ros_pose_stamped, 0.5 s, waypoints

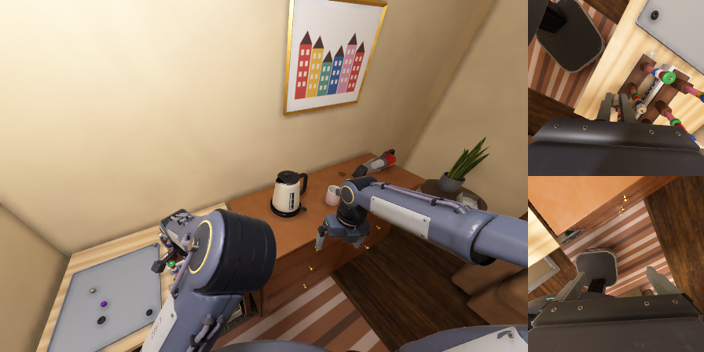R 364 -254 1063, 0 0 -100, 0 -100 0, 110. L 374 211 954, -1 0 -100, 64 77 0, 15. Base. Camera 59 -6 1567, 80 -4 -60, -5 -100 0
right_pose: {position: {x: 0.3643, y: -0.2542, z: 1.0626}, orientation: {x: 1.000, y: -0.001, z: 0.002, w: 0.002}}
right_gripper: {position: 0.1100}
left_pose: {position: {x: 0.3736, y: 0.2114, z: 0.9543}, orientation: {x: -0.340, y: -0.940, z: 0.000, w: 0.004}}
left_gripper: {position: 0.0147}
base: {forward: 0.0000, left: 0.0000, turn_left: 0.000}

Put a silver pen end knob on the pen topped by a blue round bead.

right_pose: {position: {x: 0.3643, y: -0.2542, z: 1.0626}, orientation: {x: 1.000, y: -0.001, z: 0.002, w: 0.003}}
left_pose: {position: {x: 0.4456, y: 0.1668, z: 0.9978}, orientation: {x: -0.203, y: -0.979, z: 0.000, w: 0.002}}
left_gripper: {position: 0.0000}
base: {forward: 0.0001, left: -0.0002, turn_left: 0.000}
